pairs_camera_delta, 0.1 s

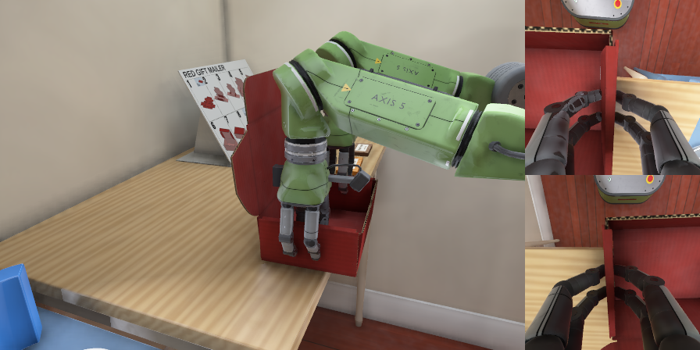R 152 22 790, 3 94 35, -37 34 -87, 2, tips 19 -12 145, 18 6 146, -18 7 145, -18 -12 147. L 67 116 601, 4 94 34, -35 33 -88, 12, tips 18 7 144, 18 -21 144, -18 -21 144, -18 6 144. Base. Camera 357, -3 -94 -35

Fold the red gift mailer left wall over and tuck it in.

R: position x=+0 y=+0 z=-1 rotation rx=-0.2 ry=+0.0 rz=+0.0 grip=-2 thumb thumb_x=+0 thumb_y=+32 thumb_z=-20 index index_x=+0 index_y=-42 index_z=-33 middle middle_x=+0 middle_y=-44 middle_z=-36 ring ring_x=+0 ring_y=+47 ring_z=-37 | L: position x=+1 y=+1 z=+2 rotation rx=+0.2 ry=+0.0 rz=+0.1 grip=-12 thumb thumb_x=+0 thumb_y=-26 thumb_z=-17 index index_x=+0 index_y=+36 index_z=-18 middle middle_x=+0 middle_y=+36 middle_z=-18 ring ring_x=+0 ring_y=-38 ring_z=-30 | base forward=+0 left=+0 turn_left=+0.0
